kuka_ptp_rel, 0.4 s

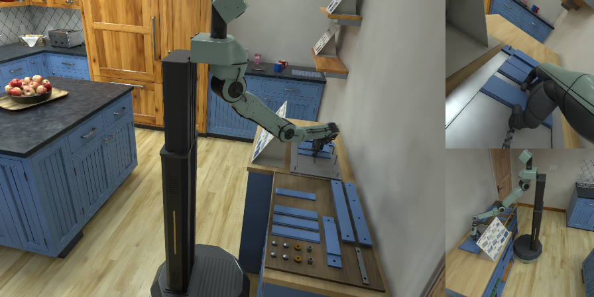R joints -34 47 40 35 -69 -55, 591 499 17, -12 2 -99, 9 100 1, 26, tips 22 25 129, 22 86 132, 8 54 76, -13 52 67. Torso joints 694. Base. Camera 179 -1194 912, -8 87 -48, 99 12 6

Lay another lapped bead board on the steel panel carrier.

PTP_REL {A1 -0.40, A2 -4.94, A3 8.13, A4 2.06, A5 3.90, A6 -1.88}
GRIP(31.6)
SET_thumb({thumb_x -0.4, thumb_y -2.9, thumb_z 0.1})
SET_index({index_x -0.1, index_y 4.0, index_z 0.0})
SET_ring({ring_x 0.0, ring_y -1.1, ring_z 1.0})
